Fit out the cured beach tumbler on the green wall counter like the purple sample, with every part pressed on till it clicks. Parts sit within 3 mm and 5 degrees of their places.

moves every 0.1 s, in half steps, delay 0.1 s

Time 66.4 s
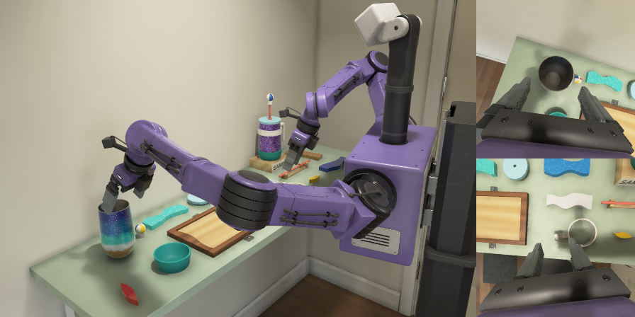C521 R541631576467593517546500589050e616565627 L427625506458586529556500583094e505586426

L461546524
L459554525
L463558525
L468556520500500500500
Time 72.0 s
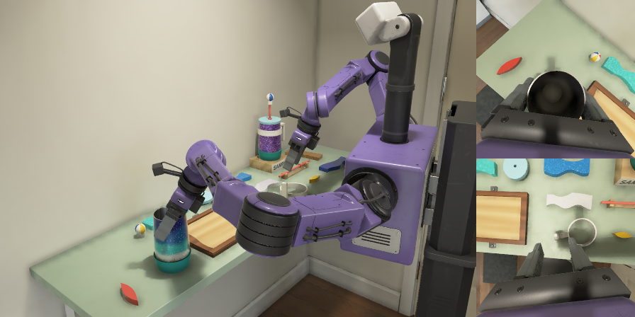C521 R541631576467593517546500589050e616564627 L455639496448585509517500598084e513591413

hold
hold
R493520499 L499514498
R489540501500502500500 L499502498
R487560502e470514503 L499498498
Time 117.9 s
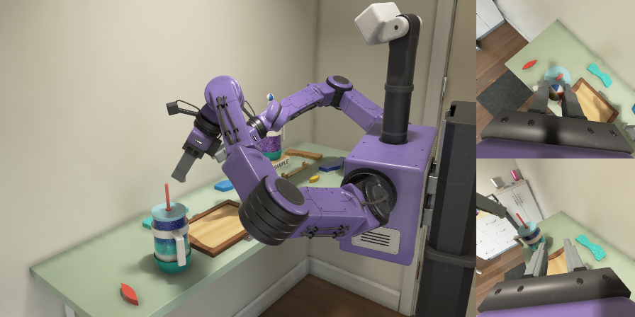C521 R485610547419542459459509591034e586584628 L466602492447585506510500599027e516584413

R549508623511524468500
R542508598509520473500
R526506561
hold
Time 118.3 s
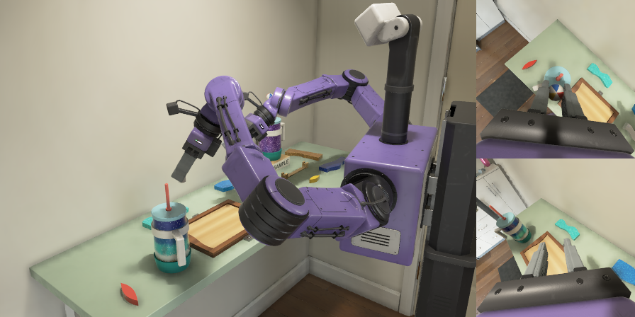C521 R492612565423557472472510596034e599580633 L466602492447585506510500599027e516584413

R504502513
hold
R501500502
hold
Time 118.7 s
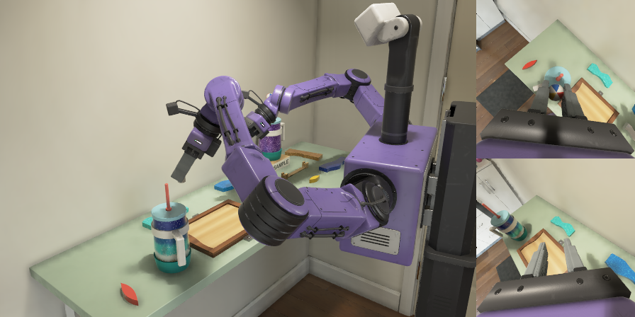C521 R493612568424559474474509596034e602580633 L466602492447585506510500599027e516584413

L496500502
L479500508
L461502515
L446502522
L443502524
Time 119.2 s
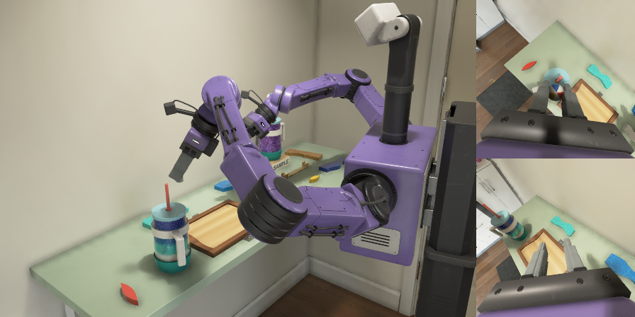C521 R493612568424559474474509596034e602580633 L464602493448585505510500599027e515584414

L457510517
L476518510
L492526502
L500530500
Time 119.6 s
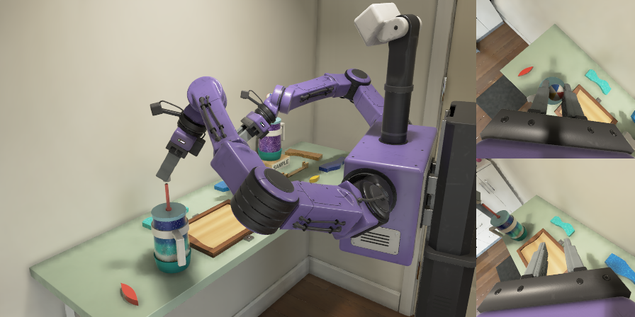C521 R493612568424559474474509596034e602580633 L456603496448585505510500599027e512582418

L500530500
L500528500
L500526500
L500526500
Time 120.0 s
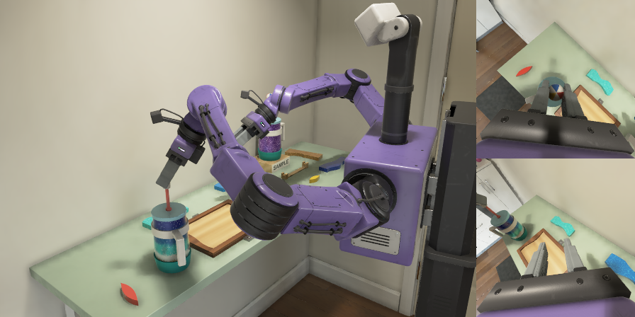C521 R493612568424559474474509596034e602580633 L456607496447585506510500599027e512584417

L500528500
hold
hold
hold
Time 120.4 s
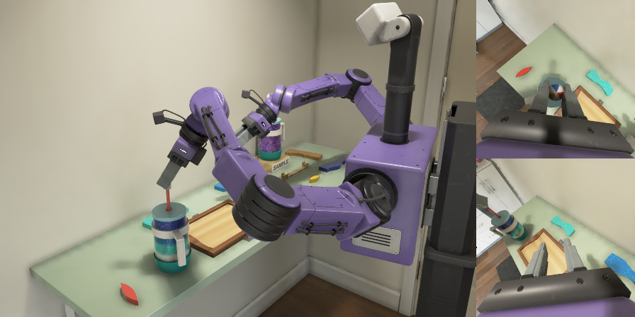C521 R494612568424559474474509596034e602580633 L456608496445584506510500599027e512585417

L497514499
L497500499
L496492500
L497484499
L500482500
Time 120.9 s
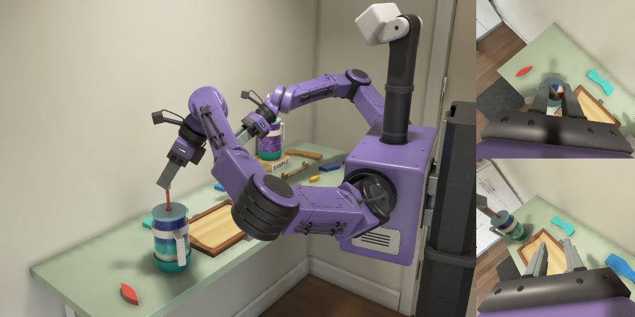C521 R493612568424559474474509596034e602580633 L456608496447585506510500599027e512584417

hold
hold
hold
hold
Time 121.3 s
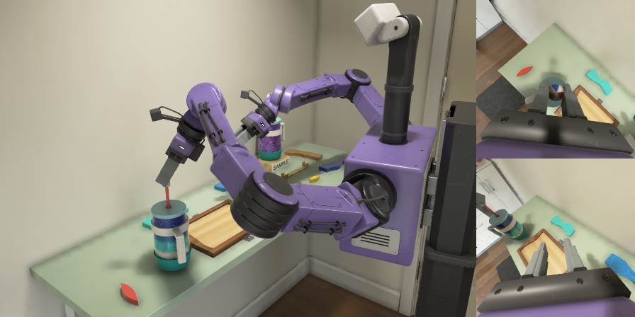C521 R493612568424559474474509596034e602580633 L456606496447585506510500599027e512584417

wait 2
L502506499
L502516499
L502516499
L500510500500500500529
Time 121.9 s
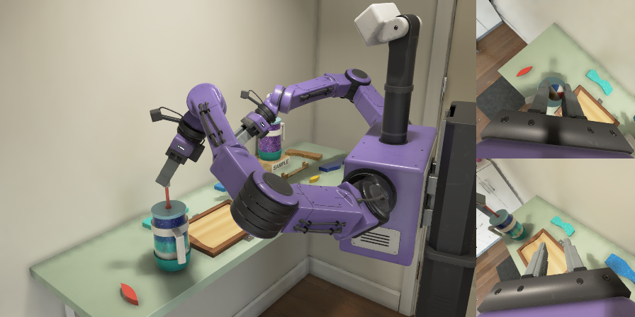C521 R493612568424559474474509596034e602580633 L456607496447585506510500599027e512584417

hold
L500502500
hold
hold
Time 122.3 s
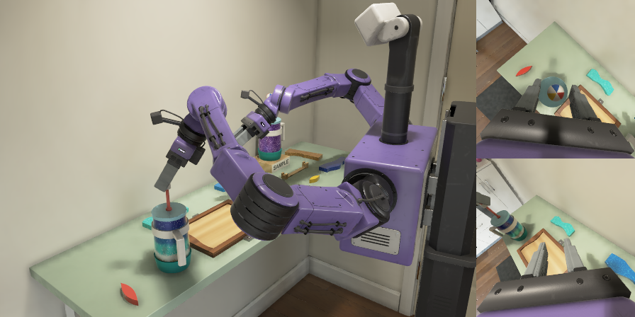C521 R493612568424559474474509596034e602580633 L456608496447585506510500599056e512584417

hold
L503496501
L511482499
L523462497
L540438496
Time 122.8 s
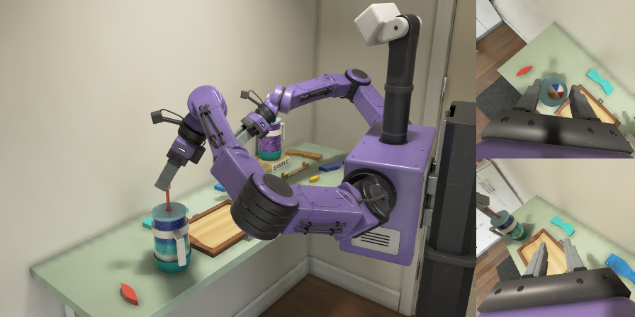C521 R493612568424560474474509596034e602580633 L457607496447585506510500599056e512584417

L553418494
L560406495
L560404495
L553416494
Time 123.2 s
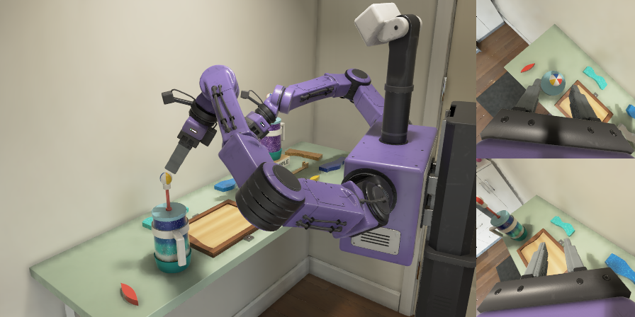C521 R493612568424559474474509596034e602580633 L465594495447585506511500599056e515580417

L542434495
L528458497
hold
hold
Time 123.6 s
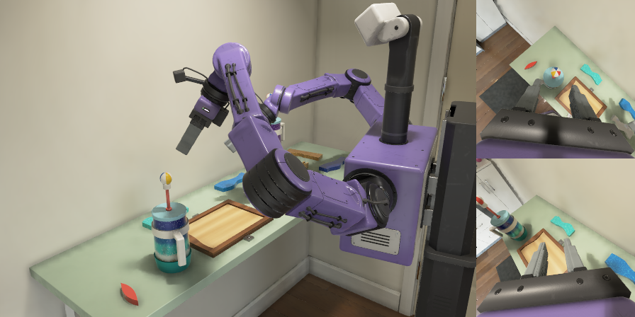C521 R493612568424559474474509596034e602580633 L471584494447585506510500599056e518575418

hold
hold
hold
hold
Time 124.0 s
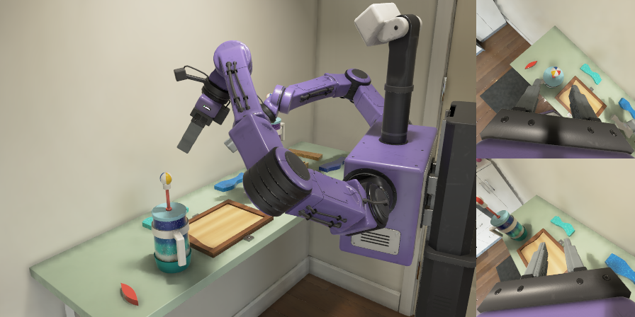C521 R493612568424559474474509596034e602580633 L471584494447585506510500599056e518574418

hold
hold
hold
hold
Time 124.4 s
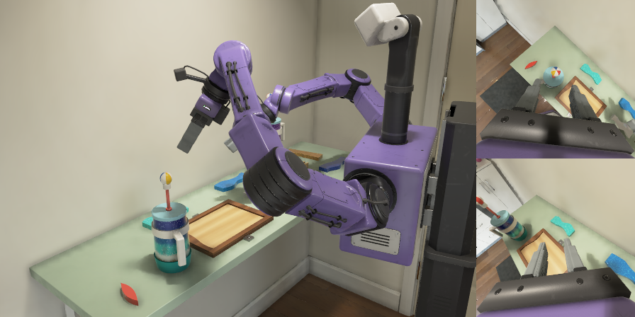C521 R493612568424559474474509596034e602580633 L471584494447585506510500599056e518574418

done
